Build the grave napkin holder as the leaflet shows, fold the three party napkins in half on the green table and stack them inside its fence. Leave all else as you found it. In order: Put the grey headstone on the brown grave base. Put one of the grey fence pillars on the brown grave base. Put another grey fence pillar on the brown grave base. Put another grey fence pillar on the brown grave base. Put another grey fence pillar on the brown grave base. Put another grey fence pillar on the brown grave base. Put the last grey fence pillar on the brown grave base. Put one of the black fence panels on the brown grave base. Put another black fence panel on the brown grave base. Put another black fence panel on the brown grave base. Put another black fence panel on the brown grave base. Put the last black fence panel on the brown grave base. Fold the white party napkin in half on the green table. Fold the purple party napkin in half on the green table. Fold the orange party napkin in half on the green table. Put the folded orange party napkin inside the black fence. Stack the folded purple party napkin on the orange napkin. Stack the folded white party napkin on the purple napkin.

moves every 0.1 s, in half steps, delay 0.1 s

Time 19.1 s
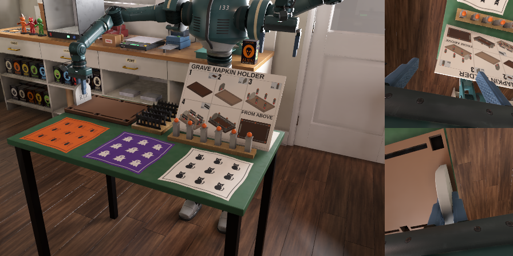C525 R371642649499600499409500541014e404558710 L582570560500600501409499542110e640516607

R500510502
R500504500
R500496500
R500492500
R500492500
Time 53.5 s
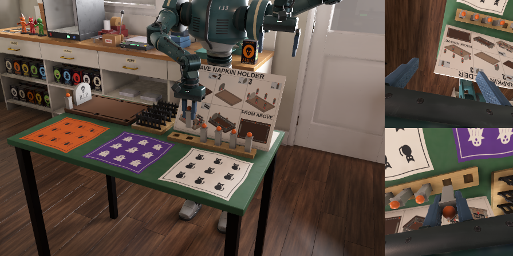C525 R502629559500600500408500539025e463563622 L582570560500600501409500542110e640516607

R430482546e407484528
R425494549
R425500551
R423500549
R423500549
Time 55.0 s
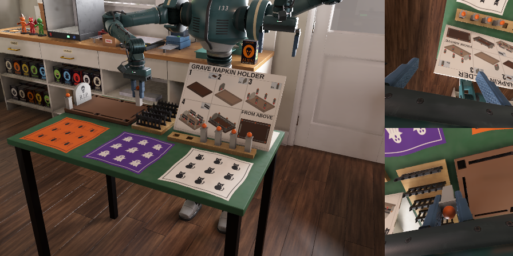C525 R445626602500600500408500540025e409558667 L582569560500600501409500542110e640516607

R441498566
R439500567
R439500565
R439500565
R441500566
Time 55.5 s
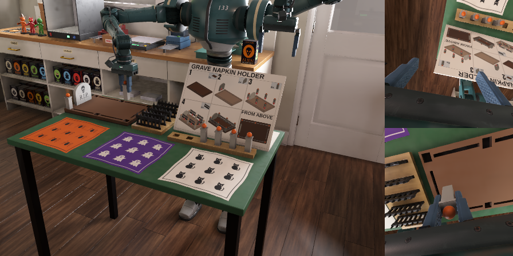C525 R428626620500600500408500540025e403556689 L582570560500600501409500542110e640516607

R441500568
R439500565
R439498565
R439498565
R439500565
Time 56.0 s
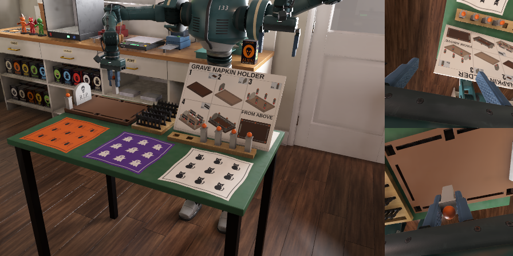C525 R412626638500600500408500540025e404554711 L582570560500600501409500542110e640516607

R439500567
R439500567500502500500
R441500566
R441500566
R439500565502500500500
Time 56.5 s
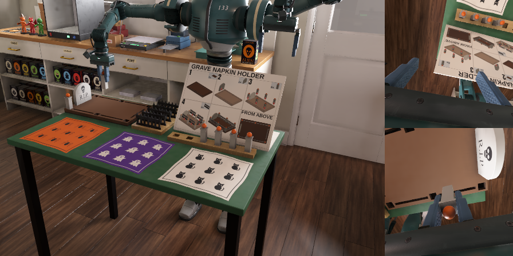C525 R395626655500600500409500540025e409551727 L582570560500600501409500542110e640516607

R439500567
R441506566
R453528553
R465552539
R480560521
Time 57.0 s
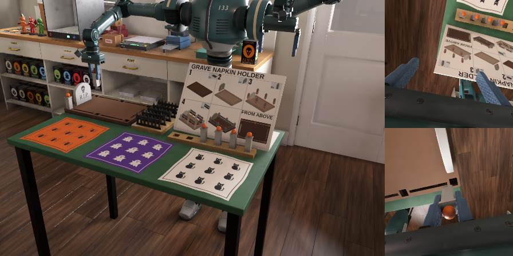C525 R381632670501600500409500541025e412550733 L582569560500600501409500542110e640516607

R493554507
R500538500
R502522500
R500510500
hold
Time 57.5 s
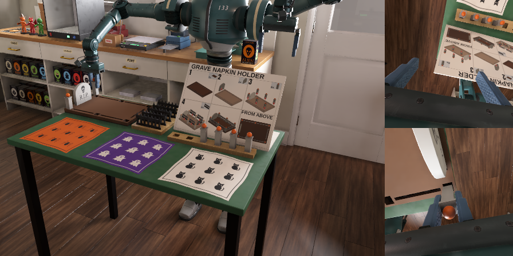C525 R380642671500600500409500541025e410551730 L582569560500600501409500542110e640516607

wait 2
R500502498
R500506498
R500508498
R500506498
R500506500
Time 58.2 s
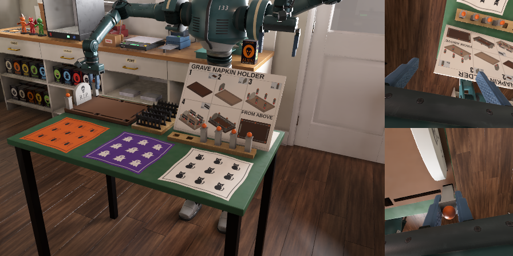C525 R380643671500600500409500541025e410551729 L582570560500600501409500542110e640516607

R500508502
R500508502
R500508500
R500510500
R500512500
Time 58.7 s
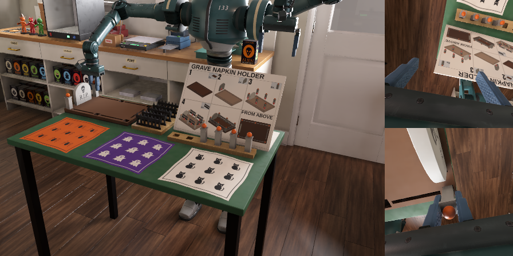C525 R380645671500600500409500541025e409552728 L582569560500600501409500542110e640516607

R500512500
R500510500
R500508500
R500508500
R500510500
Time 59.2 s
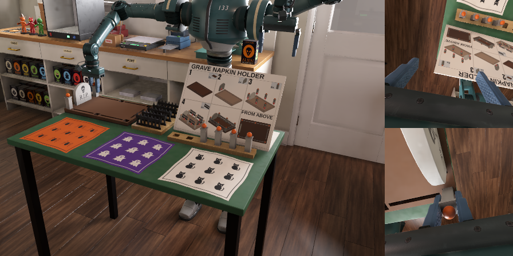C525 R380647671500600500409500541025e409552728 L582569560500600501409500542110e640516607

hold
hold
R500506500500500500519
R500502500
hold
hold
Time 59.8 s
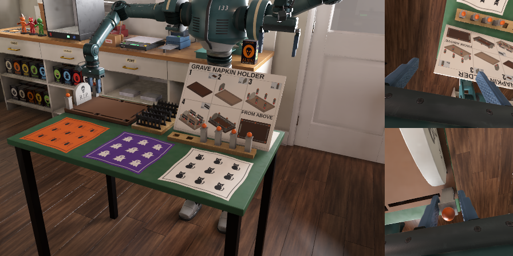C525 R380648671500600501409500541044e409552728 L581570560500600501409500542110e640516607

hold
hold
hold
hold
R500492500
R500482500
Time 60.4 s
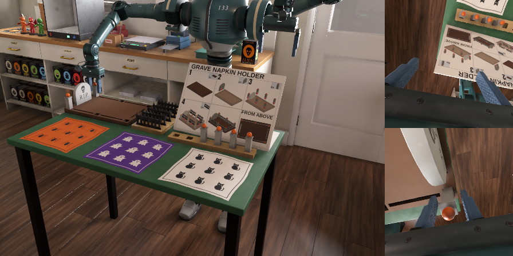C525 R380647671500600500409500541044e409552728 L582569560500600501409500542110e640516607

R500466500
R500452500
R498432498
R503420494
R517422484498500498500
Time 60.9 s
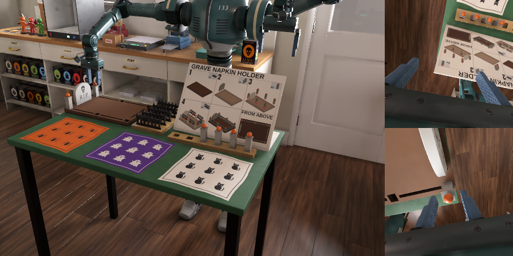C525 R380632670500600500409500541044e412549733 L582569560500600501409500542110e640516607

R533434471
R550460455
R561486445
R568500440
R568500440
